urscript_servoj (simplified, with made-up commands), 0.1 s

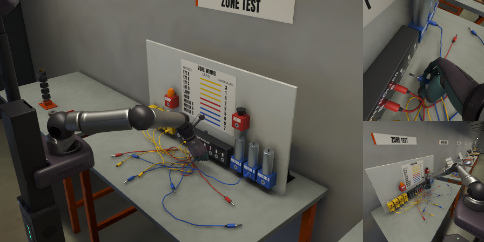R joints 51 79 61 80 78 -60 -44, 653 -200 60, 34 29 -89, 0 -95 -31, 3, tips 17 33 107, 18 57 109, 7 45 63, -10 44 56, -22 42 51. Torso joints 800. Base. Camera -447 -1404 1077, 56 69 -45, 77 -64 -2
servoj([0.8984, 1.3865, 1.0666, 1.4022, 1.3553, -1.0387, -0.7757])
rq_move(246)
set_thumb([0.017, 0.033, 0.107])
set_index([0.018, 0.057, 0.109])
set_middle([0.007, 0.045, 0.063])
set_ring([-0.010, 0.044, 0.056])
set_little([-0.022, 0.042, 0.051])
set_torso([0.800])
set_base([0.000, 0.000, 0.0000])

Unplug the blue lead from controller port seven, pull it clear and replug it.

servoj([0.8812, 1.4002, 1.0610, 1.3829, 1.3508, -1.0337, -0.7713])
rq_move(255)
set_thumb([0.018, 0.042, 0.102])
set_index([0.021, 0.044, 0.100])
set_little([-0.021, 0.042, 0.051])
